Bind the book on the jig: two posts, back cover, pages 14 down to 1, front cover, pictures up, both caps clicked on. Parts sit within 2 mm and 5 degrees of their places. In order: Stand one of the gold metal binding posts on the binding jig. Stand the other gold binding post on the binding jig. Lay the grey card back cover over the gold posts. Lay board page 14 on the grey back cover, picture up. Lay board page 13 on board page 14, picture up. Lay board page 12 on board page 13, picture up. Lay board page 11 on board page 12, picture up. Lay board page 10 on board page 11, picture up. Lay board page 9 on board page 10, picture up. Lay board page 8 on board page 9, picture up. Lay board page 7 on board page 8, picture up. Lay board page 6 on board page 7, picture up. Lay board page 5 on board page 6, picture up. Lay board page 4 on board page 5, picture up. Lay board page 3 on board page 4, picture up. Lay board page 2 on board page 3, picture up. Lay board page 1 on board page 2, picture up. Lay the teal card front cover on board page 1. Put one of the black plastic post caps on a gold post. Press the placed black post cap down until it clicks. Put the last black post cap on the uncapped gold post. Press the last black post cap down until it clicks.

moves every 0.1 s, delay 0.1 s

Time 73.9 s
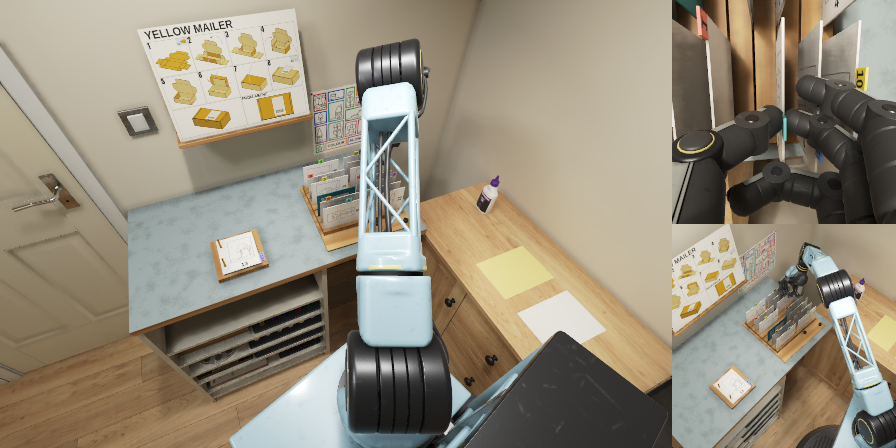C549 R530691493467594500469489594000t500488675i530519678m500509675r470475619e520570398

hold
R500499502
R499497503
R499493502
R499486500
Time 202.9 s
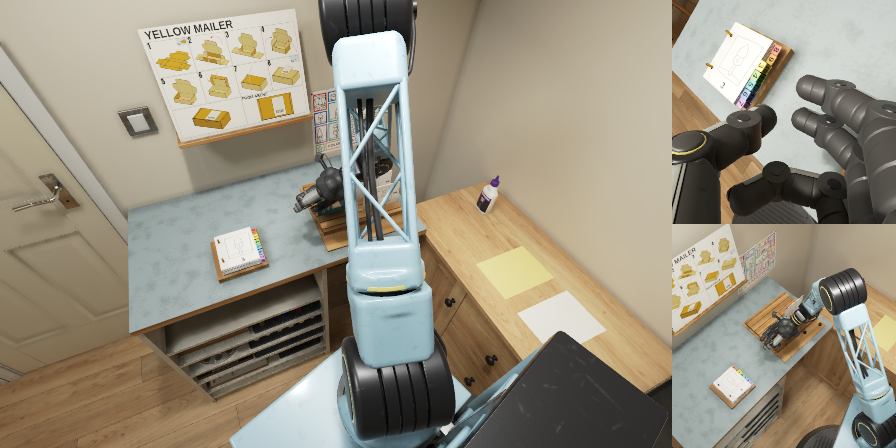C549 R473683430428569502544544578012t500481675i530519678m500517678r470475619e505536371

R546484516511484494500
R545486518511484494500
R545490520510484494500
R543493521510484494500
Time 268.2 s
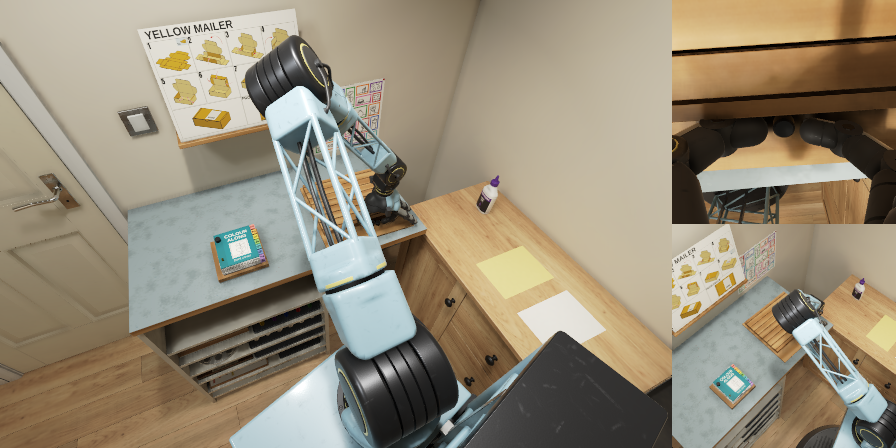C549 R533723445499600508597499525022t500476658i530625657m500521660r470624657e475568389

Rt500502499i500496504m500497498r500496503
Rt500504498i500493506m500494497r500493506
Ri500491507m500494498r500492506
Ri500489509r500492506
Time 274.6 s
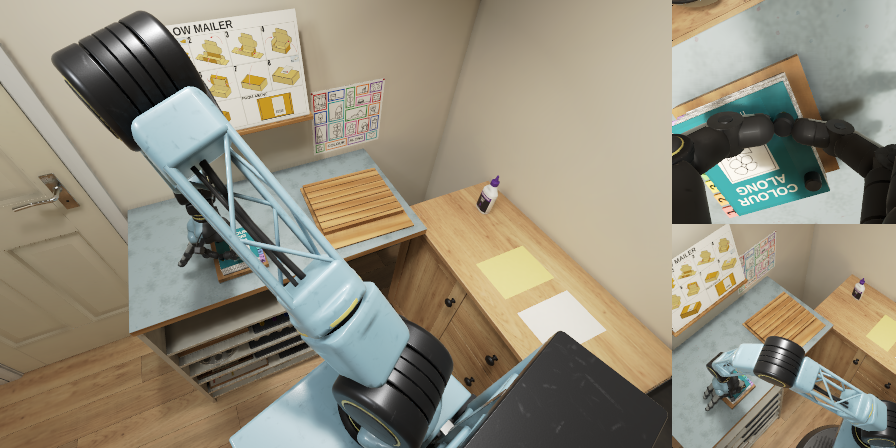C549 R408707398502600493400502504013t500480658i530612668m500516659r470607670e439545342

R500506500
R500505500
hold
hold
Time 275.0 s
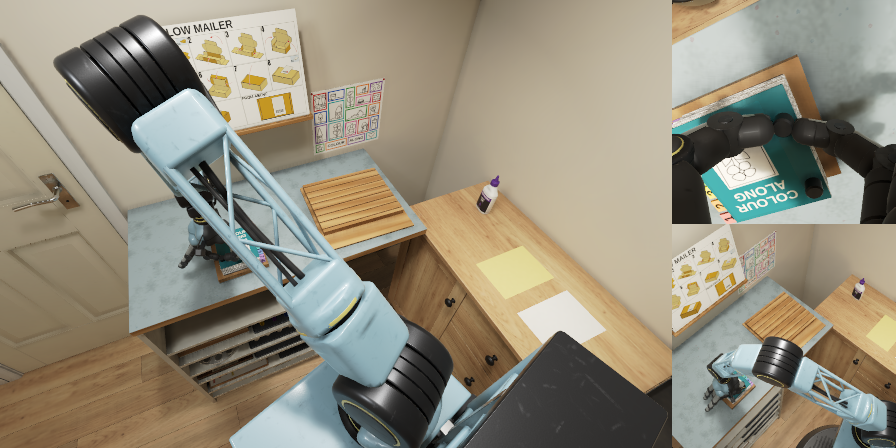C549 R408709398502600494400502504013t500480658i530613666m500516659r470607670e438546343

hold
Rt500501499m500499499
Rt500499500i500501500m500499500
Ri500501500m500501500
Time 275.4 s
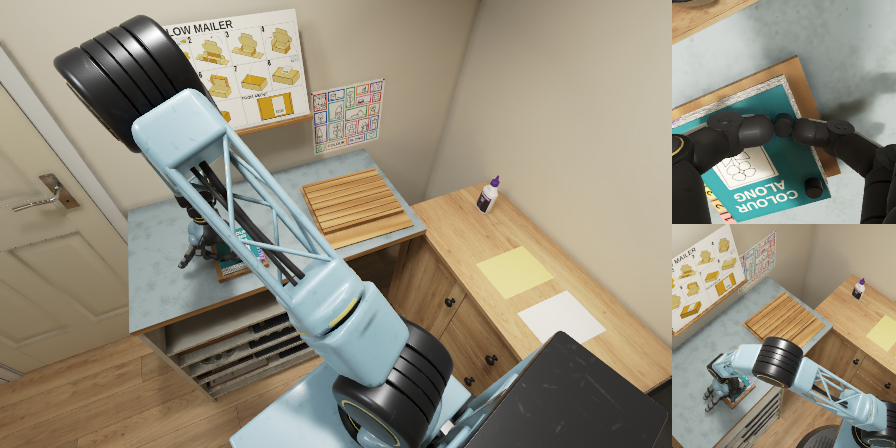C549 R408709398502600494400502504014t500480658i530614666m500517659r470607670e438546343

Rt500499500
Rt500499500m500501500
Rt500498500i500499501m500501500
Rt500494500i500501500m500505500r500501499
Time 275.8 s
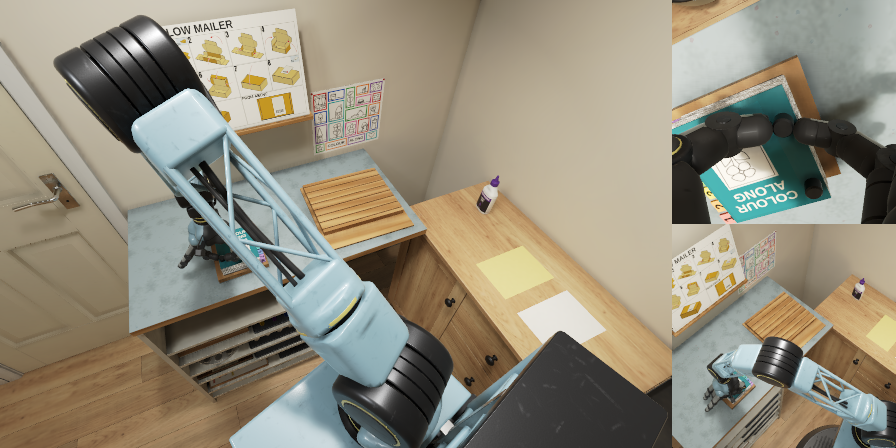C549 R408709398502600494400502504017t500478658i530614666m500518659r470607670e438546343

Rt500494500i500505496m500507500r500509494
Rt500496500i500507494r500513491
Rr500512491
Ri500508493m500501501r500508493
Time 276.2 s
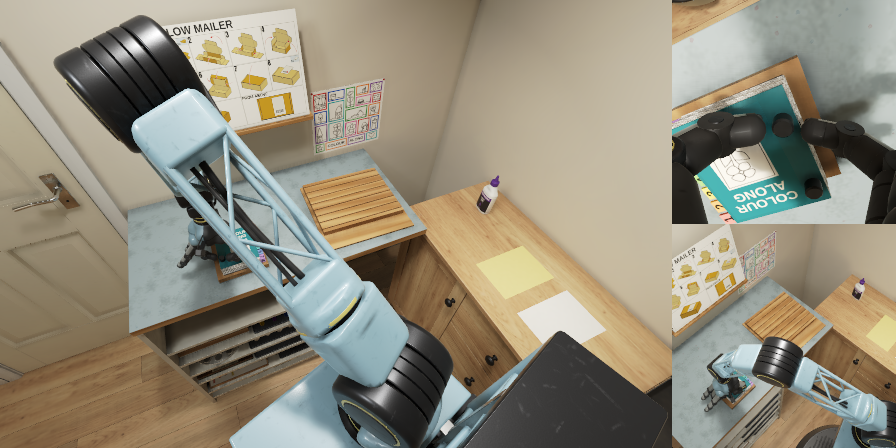C549 R408709398502600494400502504028t500473658i530616664m500524659r470615665e438546343

Ri500509492r500504496
R500497500r500505496
R500492500501500501500i500505496r500503497
R500490499503500501500i500504496r500505496
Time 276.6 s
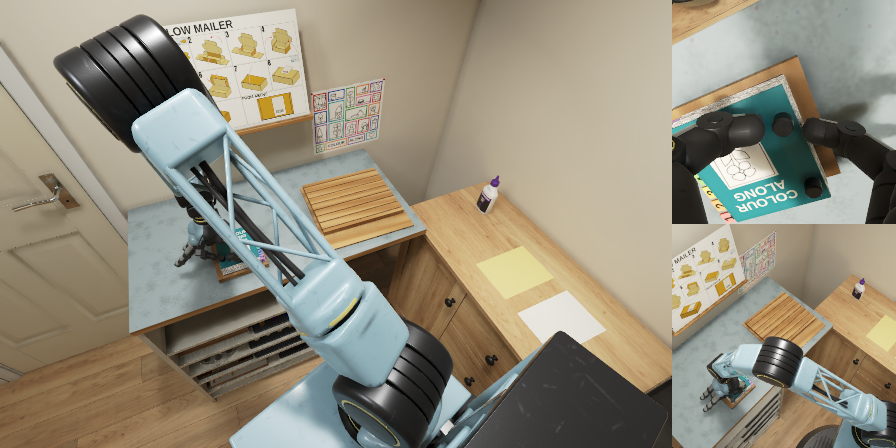C549 R408709398502600494400502504029t500472658i530622660m500525660r470620661e438546343

R500490499505500501500i500502498
R499494499505500501500
hold
hold
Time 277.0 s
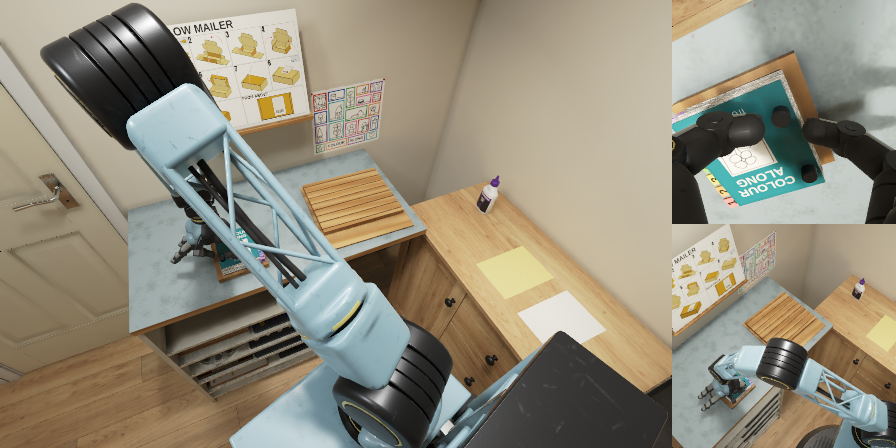C549 R407705398500600499400500505029t500472658i530625657m500525660r470625657e440542339

hold
hold
Rt500502500m500498500
Rt500505500m500495500
Rt500505500m500495500
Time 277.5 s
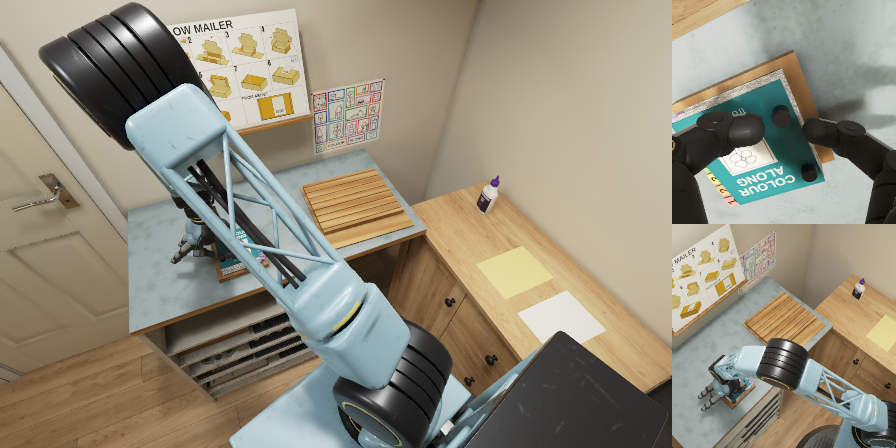C549 R407705398500600500400500505029t500472658i530625657m500525660r470625657e439542339

Rt500504500m500495500
Rt500503500m500495500
Rt500503500m500495500
Rt500503500m500495500
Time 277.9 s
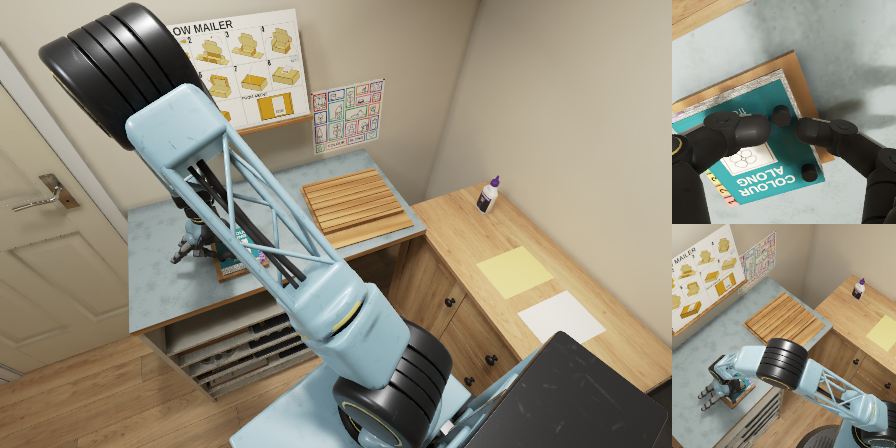C549 R407705398500600500400500505019t500477658i530625657m500519660r470625657e439542339

Rt500504500m500495500
Rt500504500m500495500
Rt500505500m500495500
Rt500505499m500495499
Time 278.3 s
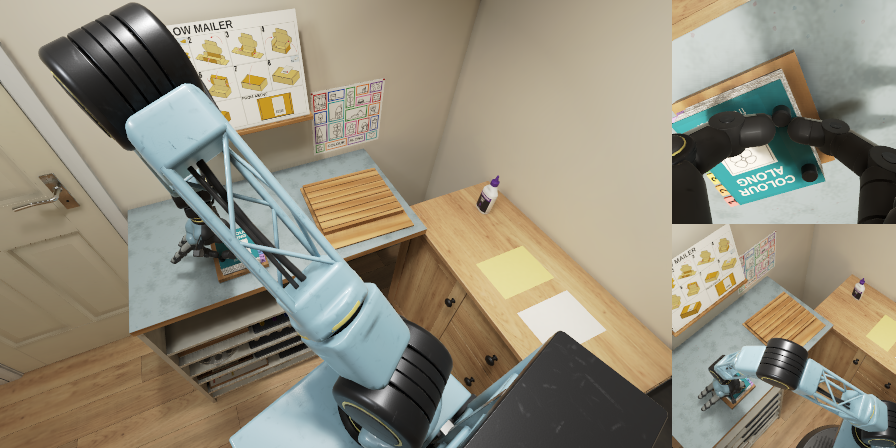C549 R407705398500600500400500505008t500481659i530625657m500512660r470625657e439542339

Rt500505499m500496499
Rt500505499m500497500
R500502500t500504500
R500504500t500505500
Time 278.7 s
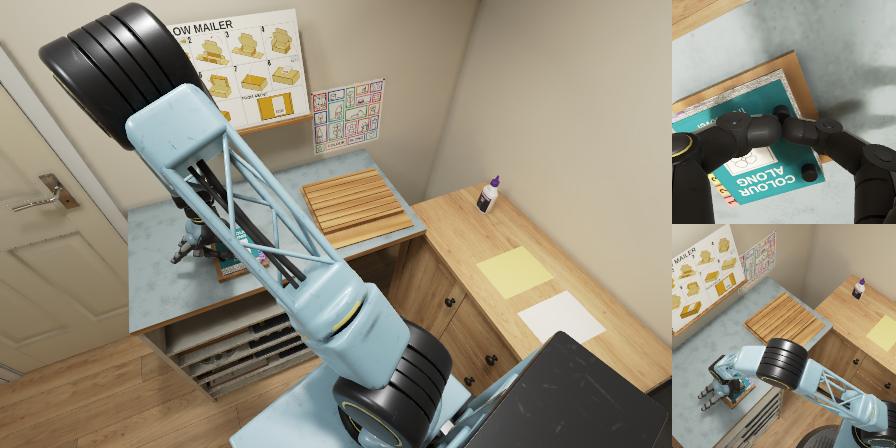C549 R407705398500600500400500505000t500486658i530625657m500508660r470625657e439542339

R500506500t500501499i500499501m500497499r500499501
R500507500t500501498i500494505m500495497r500495504
R500510499t500506496i500493506m500488493r500494505
R501513499t500512493i500492506m500481488r500493506
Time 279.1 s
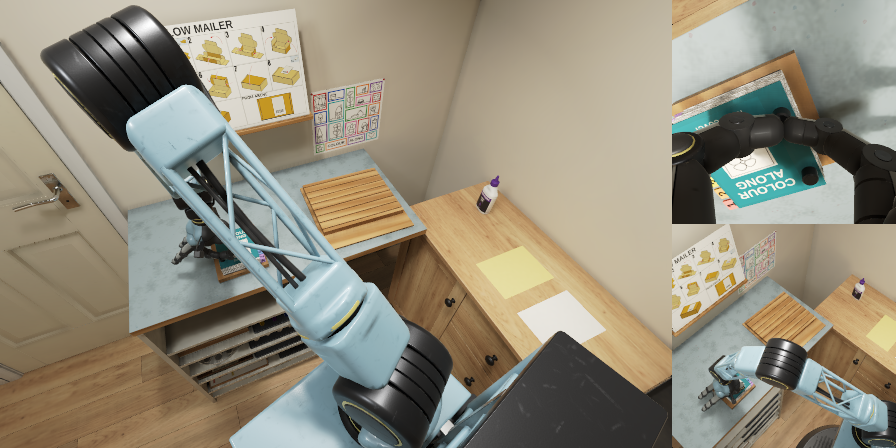C549 R407707398500600500400500505000t500488657i530623658m500508660r470623658e439543340

R501517499t500514492i500492506m500478486r500492506
R500520499t500513494i500492506r500492506
R500522499i500492505m500479489r500492506
R500524498t500512496i500492505r500492505
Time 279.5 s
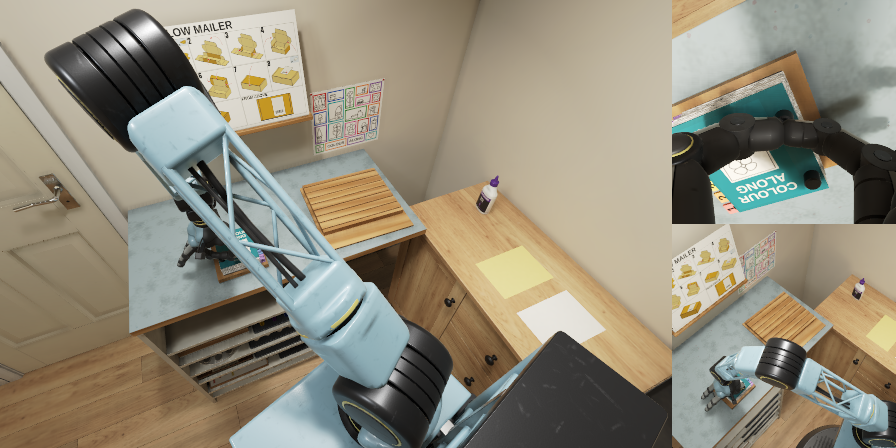C549 R407708399500600500400500505000t500489654i530614665m500506656r470615665e438544341

R499524498i500492505m500480491r500492505
R499524498i500492505m500480492r500494504
Rt500512498i500492505r500493504
Ri500494503r500496502
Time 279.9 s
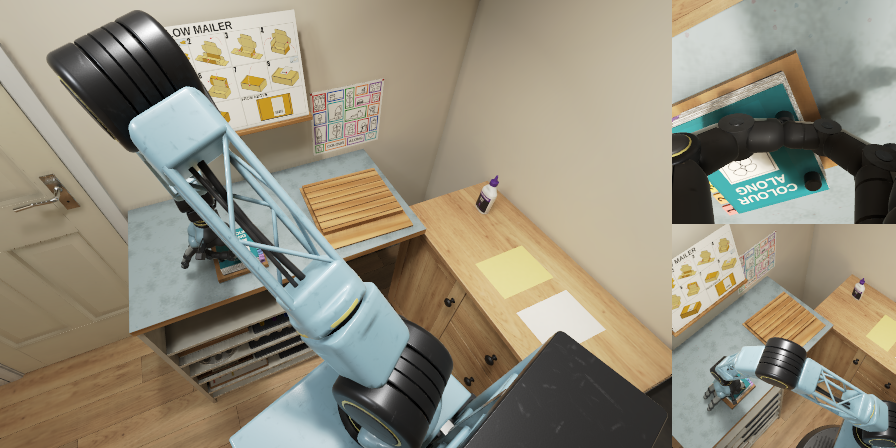C549 R407709399499600501400499505000t500489652i530603672m500506654r470605672e438544342

hold
Rr500498501
Ri500498501r500497501
R499518498t500509500i500501499m500484497r500500499
R499507498t500493514i500512493m500501509r500512493
R499498499t500473522i500520488m500528521r500520488
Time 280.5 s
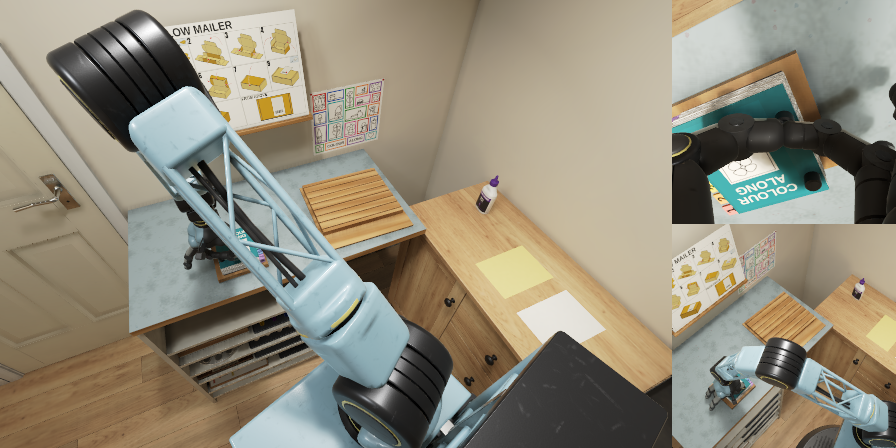C549 R407708399499600501400499505000t500489652i530597676m500506654r470598675e438544341

R499492499t500464522i500521487m500540522r500522485
R500492499t500461517i500517487m500544517r500513490e500495493
R502495499t500462511m500525506r500508493
R506487503t500483503m500507501
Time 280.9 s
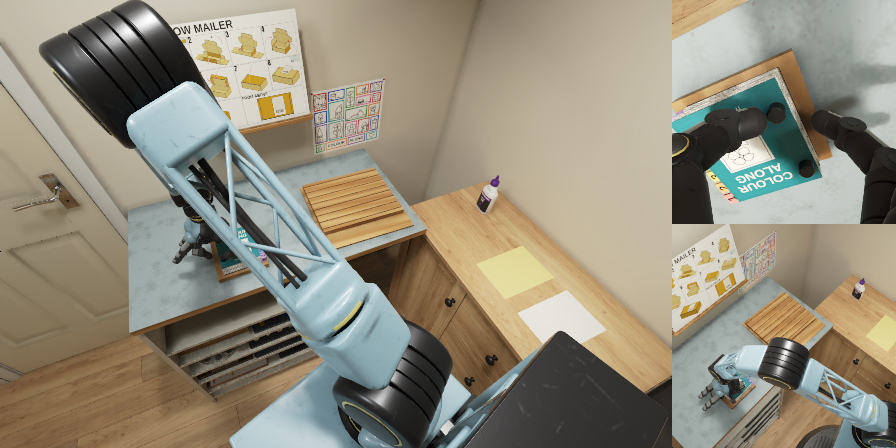C549 R407704398500600500400500505037t500473669i530618663m500534676r470620661e440541338

R513474507t500498500m500499500r500502498
R521465512t500505499
R528462516
R531462519
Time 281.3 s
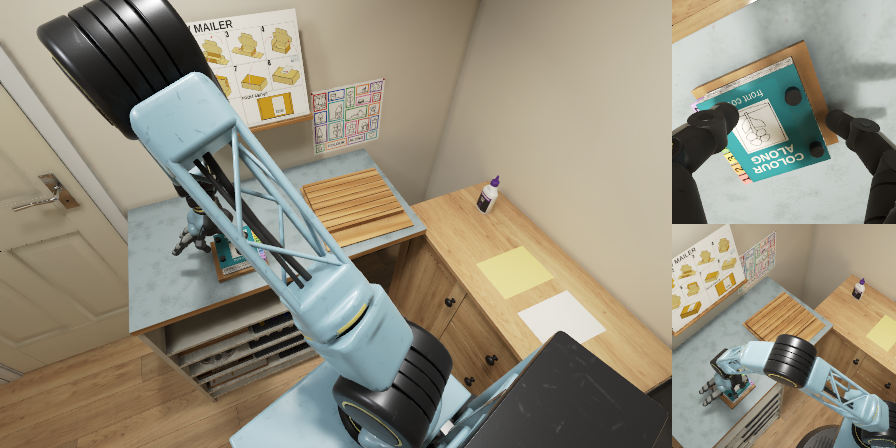C549 R412695400500600500400500504076t500448676i530624657m500548678r470625657e445536336

R532464519
R527471516
R519481511
R511491505
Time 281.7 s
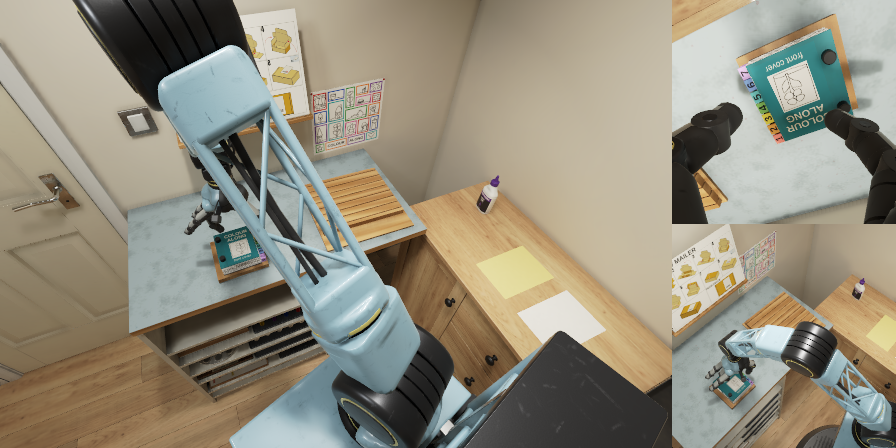C549 R424681407499600500400499505073t500451676i530624657m500547678r470625657e456527335

R504497502
hold
hold
hold
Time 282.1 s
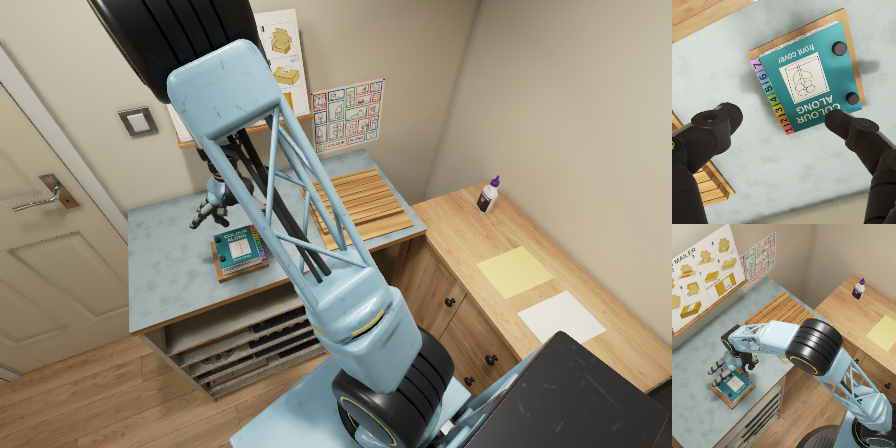C549 R427678409500600500400500505073t500451676i530624657m500547678r470625657e459526335

hold
hold
hold
hold
